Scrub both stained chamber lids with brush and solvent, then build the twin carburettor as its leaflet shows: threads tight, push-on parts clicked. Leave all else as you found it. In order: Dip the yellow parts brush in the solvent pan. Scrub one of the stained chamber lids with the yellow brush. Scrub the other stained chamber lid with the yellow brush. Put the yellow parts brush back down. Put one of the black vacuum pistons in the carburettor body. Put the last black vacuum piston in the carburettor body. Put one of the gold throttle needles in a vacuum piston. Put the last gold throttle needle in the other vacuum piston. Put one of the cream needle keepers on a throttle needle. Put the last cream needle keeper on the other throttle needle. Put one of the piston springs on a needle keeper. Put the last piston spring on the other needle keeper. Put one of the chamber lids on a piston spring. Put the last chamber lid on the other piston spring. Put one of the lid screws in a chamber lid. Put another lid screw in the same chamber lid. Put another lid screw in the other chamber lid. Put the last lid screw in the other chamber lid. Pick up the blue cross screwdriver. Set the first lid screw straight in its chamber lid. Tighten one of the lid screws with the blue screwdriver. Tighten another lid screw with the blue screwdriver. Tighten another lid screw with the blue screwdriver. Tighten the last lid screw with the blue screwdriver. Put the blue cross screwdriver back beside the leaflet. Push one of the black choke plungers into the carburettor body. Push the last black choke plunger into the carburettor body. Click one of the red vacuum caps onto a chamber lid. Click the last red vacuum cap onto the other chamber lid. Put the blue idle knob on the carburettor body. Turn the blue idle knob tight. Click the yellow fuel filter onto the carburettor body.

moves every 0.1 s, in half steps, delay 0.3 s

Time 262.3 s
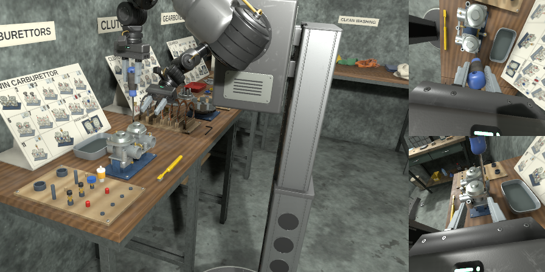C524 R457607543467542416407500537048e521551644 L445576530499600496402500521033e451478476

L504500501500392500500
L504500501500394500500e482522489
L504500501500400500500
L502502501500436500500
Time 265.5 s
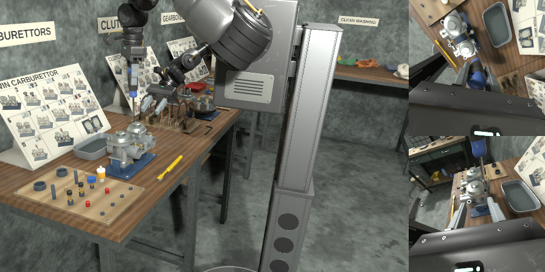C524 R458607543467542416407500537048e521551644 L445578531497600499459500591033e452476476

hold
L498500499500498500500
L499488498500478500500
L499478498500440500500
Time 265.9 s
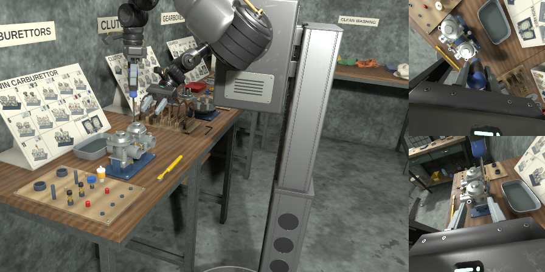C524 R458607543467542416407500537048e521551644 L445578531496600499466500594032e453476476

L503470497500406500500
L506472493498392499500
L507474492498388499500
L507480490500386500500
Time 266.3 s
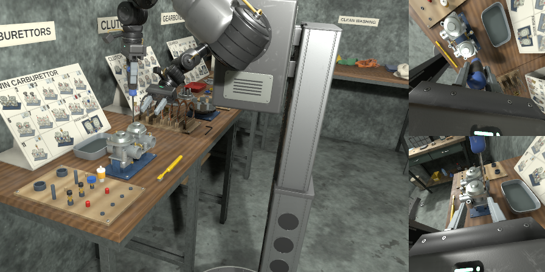C524 R457607543467542416407500537048e521551644 L445575531497600498440500580032e452476475

L508488486500386500500
L512494481500386500500
L515498477500388500500e476518474
L518500474500386500500e483506472
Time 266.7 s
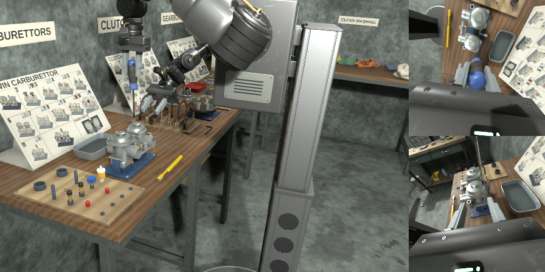C524 R458607543467542416407500537048e521551644 L446570529500600496401500511032e448479472

L516500473498386499500e486502471
L516498475500388500500e482508470
L516498475500388500500e485502466
L516500473501388498500e489498468
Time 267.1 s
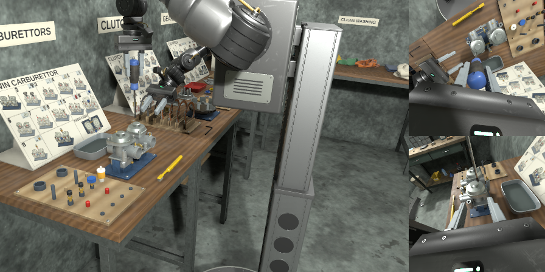C524 R457607543467542416407500537048e521551644 L449570524503600497425500434032e444481466

L514500475499386498500e486504469
L513500477498386499500e483514472
L510500480500386500500e493500475
L507502483500386500500e498494479
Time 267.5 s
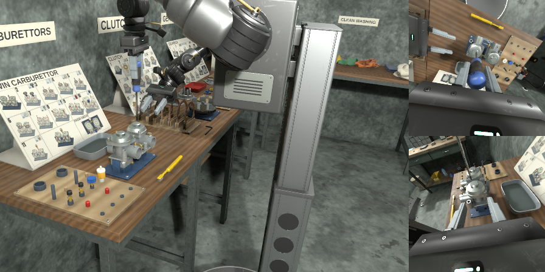C524 R457607543467542416407500537048e521551644 L452569519504600500497501400032e441482459

L504504487500388500500e494504486
L502510492500388500500e488518492
L499512496501388498500e492514498
L497516497499388498500e501500502
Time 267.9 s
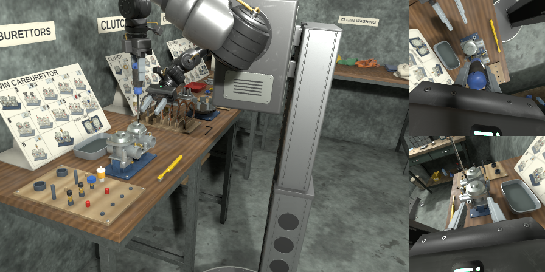C524 R457607543467542416407500537048e521551644 L454570515503600503572500431032e439482454

L496516499500388500500e502500507
L498514499500388500500e498510508
L498514499500396500500e493518508
L496514499500434500500e496516507
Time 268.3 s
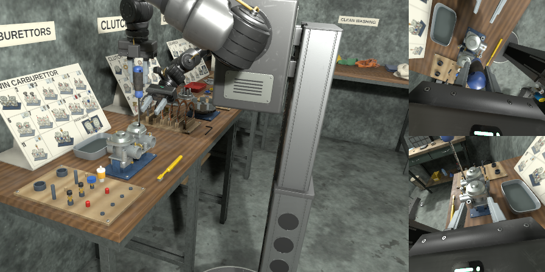C524 R457607543467542416407500537048e521551644 L454573514500600504600500506032e438484455

L498512499500474500500
L501510498
L501508498
L500508500
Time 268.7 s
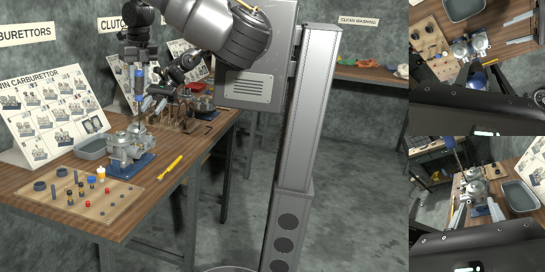C524 R458607543467542416407500537048e521551644 L453576514497600504579500561032e437487456

hold
hold
hold
L500508500500546500500
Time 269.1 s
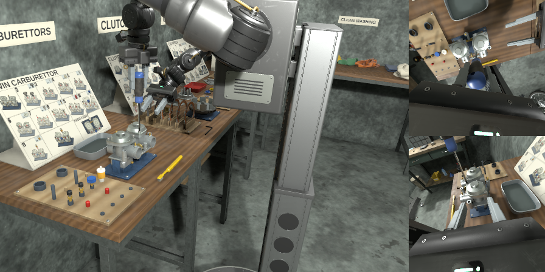C524 R458607543467542416407500537048e521551644 L453576514497600503579500562032e437487456

L504508501502592501500
L504508499502614501500e500494494
L504508499500618500500e503490497
L502506499500616500500e504490499
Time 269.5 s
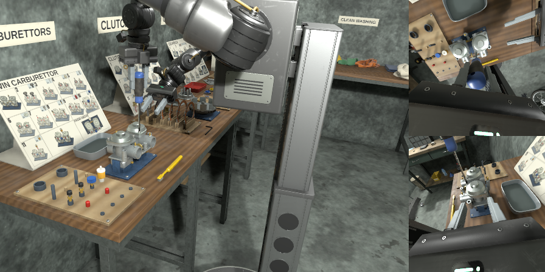C524 R458607543467542416407500537048e521551644 L454576514498600504590500544032e437487456

L504506499500616500500
L502506499500616500500
L503506497500616500500e508488507
L503506497501616498500
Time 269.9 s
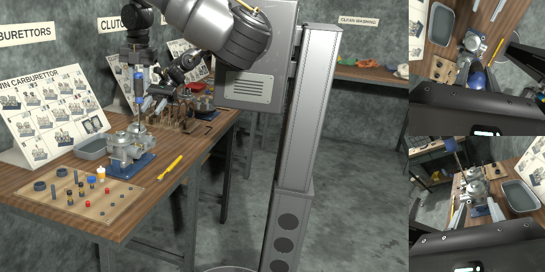C524 R458607543467542416407500537048e521551644 L454577514501600504593500463032e438484455

L501506496500616500500
L501506496500614500500e511486512
L499506496501616498500
L499506496501618498500
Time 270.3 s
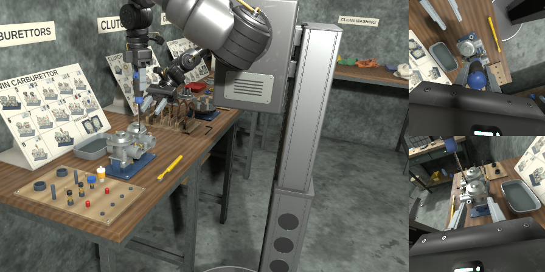C524 R458607543467542416407500537048e521551644 L455577513504600502535500406032e440481457

L499506496500616500500e516482515
L499506496500616500500
L499506498500614500500
L497506497500616500500e516482515
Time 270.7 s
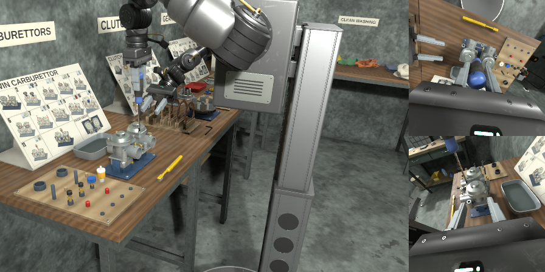C524 R458607543467542416407500537048e521551644 L455577512504600498453500412032e443477459

L496506499499616498500
L496506499499616498500
L496506499500616500500e517484513
L498506501500616500500
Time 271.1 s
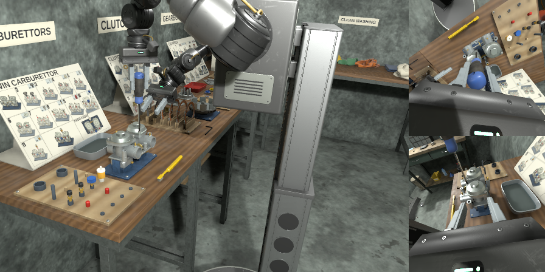C524 R458607543467542416407500537048e521551644 L454577512501600496403500474032e447473462

L498506501500616500500
L497506503498616499500e516486509
L497506503498618499500
L499506504500618500500
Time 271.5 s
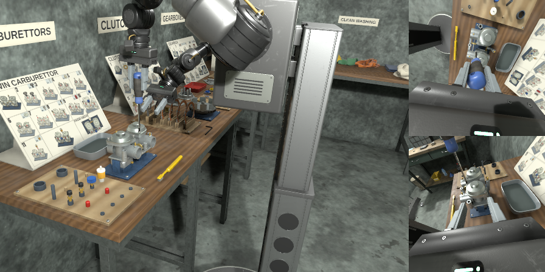C524 R458607543467542416407500537048e521551644 L453577512497600497416499554032e450469464

L499506502500616500500e510488503
L499506504500616500500
L499506504500610500500
L499506502500568500500
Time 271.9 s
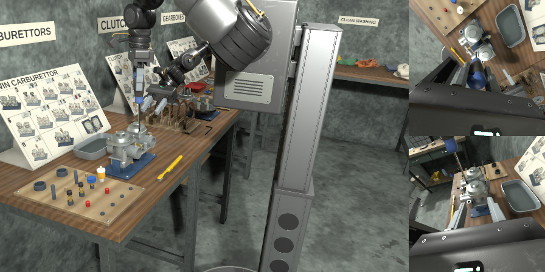C524 R458607543467542416407500537048e521551644 L453577513495600500484500599032e453466464

L500506500500528500500
hold
hold
L500498500500486500500
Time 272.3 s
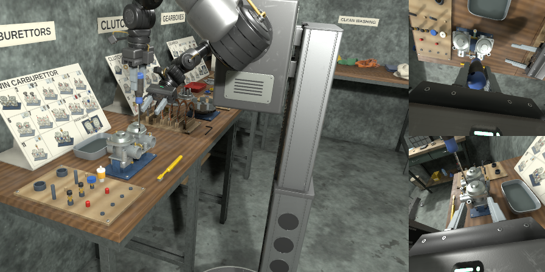C524 R458607543467542416407500537048e521551644 L453577513496600502543500590032e454465464

L499490498500468500500e506494500
L499490498500434500500e502496499
L501494496500402500500e494504498
L501498496500386500500
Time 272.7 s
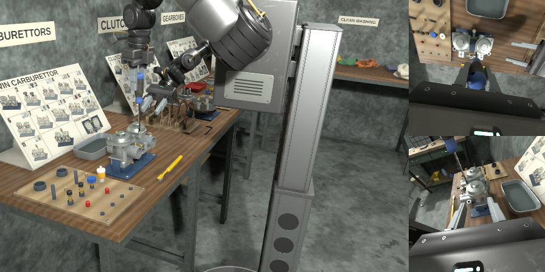C524 R458607543467542416407500537048e521551644 L453576513496600502538500592032e454464464

L499498496500384500500
L501500496500382500500e487514496
L503500497500382500500
L503500497500382500500
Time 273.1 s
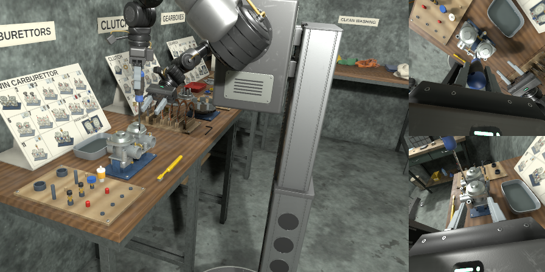C524 R458607543467542416407500537048e521551644 L453575513496600499470500595032e452466464

L505500497500384500500e485516494
L505500497500382500500
L504498499500382500500
L504500499500382500500e482518489
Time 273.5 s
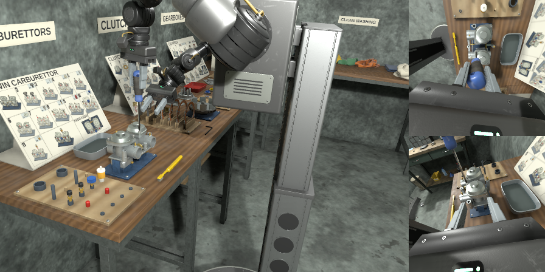C524 R458607543467542416407500537048e521551644 L453575512498600496408500539032e449470463

L504500501500382500500
L504500501500382500500
L503500503500382500500e483520487
L503500503500384500500
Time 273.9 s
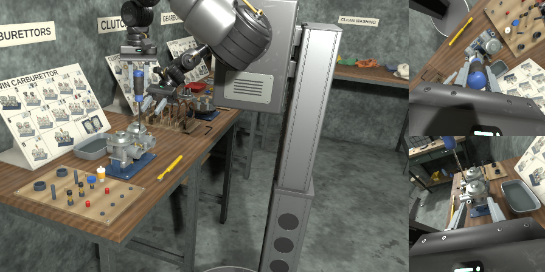C524 R457607543467542416407500537048e521551644 L454575512502600496410500457032e445474460

L503500503500382500500
L501500502500384500500e486518490
L501500504500384500500
L499500504498382499500
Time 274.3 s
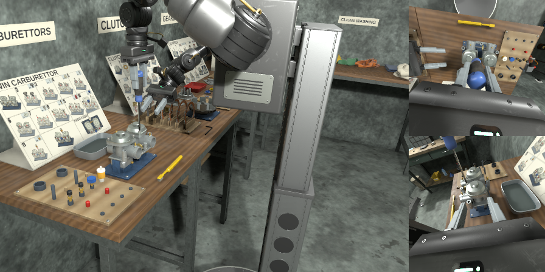C524 R458607543467542416407500537048e521551644 L455575512504600499475500403032e442479457

L499498504500380500500e490516493
L497498503500382500500
L498500501500390500500
L498504499500430500500
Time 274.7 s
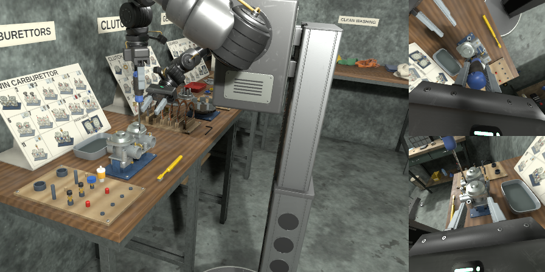C524 R458607543467542416407500537048e521551644 L455575513504600502556500417032e439482456

L500508500500482500500
L502506501500544500500e503494503
L504504499500592500500
L503502497500616500500
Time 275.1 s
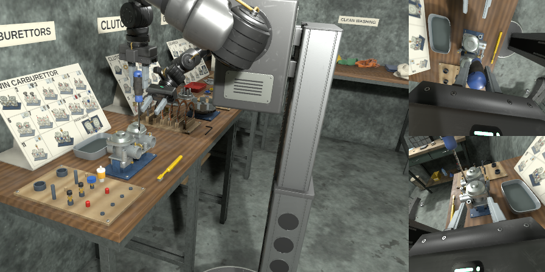C524 R457607543467542416407500537048e521551644 L454576514501600504594500466032e438485455

L504504495500620500500e510484507
L502504494500618500500
L502506494500620500500
L499506496500622500500e514482515
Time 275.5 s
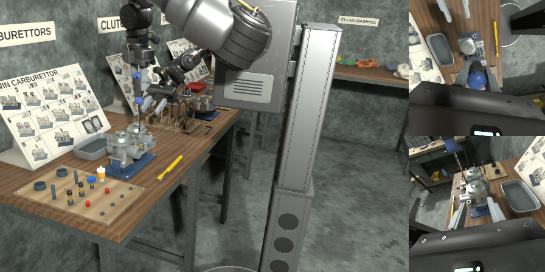C524 R458607543467542416407500537048e521551644 L455577513504600502553500415032e439482456

L499506496500622500500
L499506496500620500500
L497506497500622500500e516482515
L497506497500622500500
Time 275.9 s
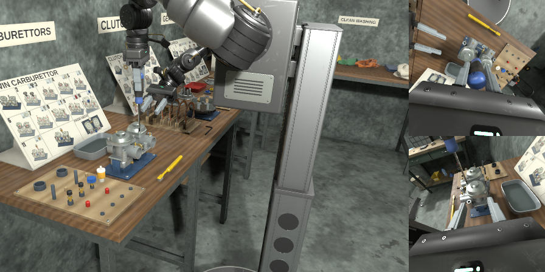C524 R458607543467542416407500537048e521551644 L455577512504600499470500405032e442478459

L496506499500620500500
L496506499500622500500e518482516
L496506501498622499500
L496506501500622500500
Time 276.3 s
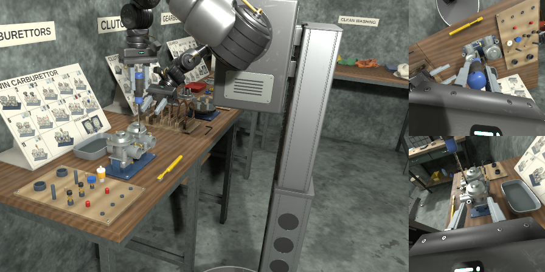C524 R458607543467542416407500537048e521551644 L454577512501600496407500463032e446474461

L496506501500620500500e516486509
L497506503500620500500
L497506503500622500500
L499506504500620500500e512488508
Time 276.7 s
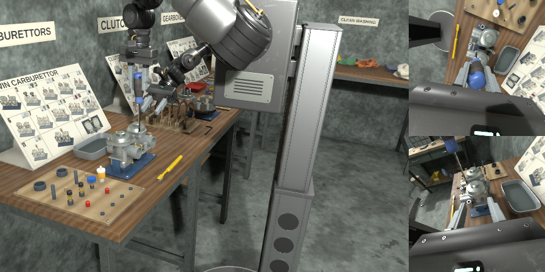C524 R458607543467542416407500537048e521551644 L453577512498600497412499548032e450470463

L499506504500620500500
L501506504500620500500
L501506504500614500500e510492503
L501506502500572500500
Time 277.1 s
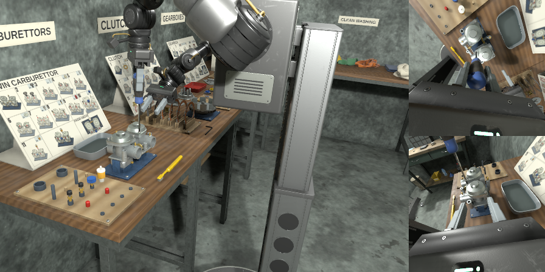C524 R458607543467542416407500537048e521551644 L453577513495600500481500598032e453466464

hold
L500506500500504500500
hold
L498504499500498500500
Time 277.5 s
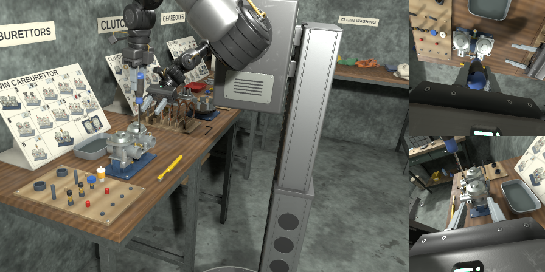C524 R458607543467542416407500537048e521551644 L453577513496600502544500590032e454465465

L498498499500486500500
L499490498500466500500
L499490498500432500500
L501494496500402500500
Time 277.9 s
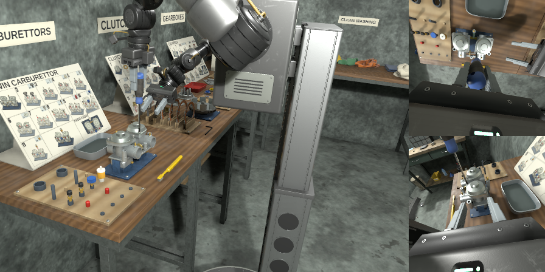C524 R458607543467542416407500537048e521551644 L453577513496600502544500590032e454465465

L501498496500386500500e492510500
L500500494500384500500
L501500496500384500500
L503500497500384500500e487514496
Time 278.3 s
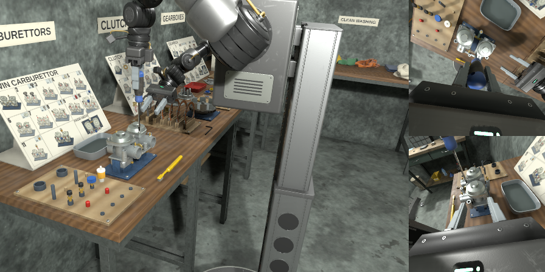C524 R458607543467542416407500537048e521551644 L453575513496600499489500599032e453466464

L503500497500384500500
L505500497500382500500
L505500497500382500500e484516491
L504500499500384500500
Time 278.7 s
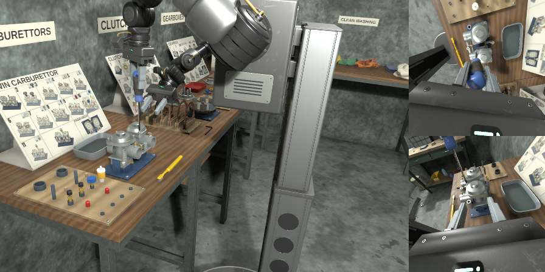C524 R457607543467542416407500537048e521551644 L453575512498600496419500558032e450469463

L504500499500382500500
L504498501500382500500
L504498501500384500500e484518489
L503500503500384500500
